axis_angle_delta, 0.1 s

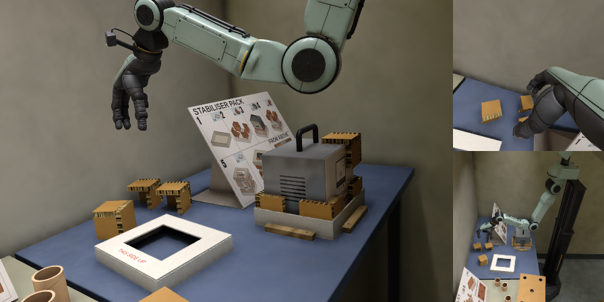R 654 84 259, 1 11 -99, 94 -35 -3, 95, tips 20 -1 149, 30 113 150, 8 113 150, -13 48 79. Base. Camera 9 681 354, 53 -82 -22, -85 -52 -10

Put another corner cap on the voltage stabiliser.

position: -0.2 0.0 0.1; rotation: 0.00 -1.00 -0.05 0.2; thumb: 0.0 0.0 0.0; index: 0.0 0.0 0.0; middle: 0.0 0.0 0.0; ring: 0.0 0.0 0.0
base: 1.6 0.0 0.0
